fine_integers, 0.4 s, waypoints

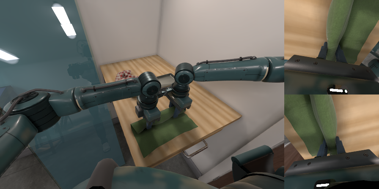R 389 -255 839, -1 -1 -100, 99 15 -1, 26. L 369 -119 837, -1 0 -100, -99 -14 1, 26. Base. Head -16 42. Camera 110 -23 1250, 72 -20 -67, -27 -96 0
38892,-25490,83946,20473,23819,-143,2571,36882,-11910,83723,23676,-20563,-40,2608,0,0,0,-2779,7312

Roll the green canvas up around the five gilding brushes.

38913,-25455,83863,20401,23768,-103,2380,36874,-11949,83755,23768,-20668,8,2512,3,-2,0,-2776,7314
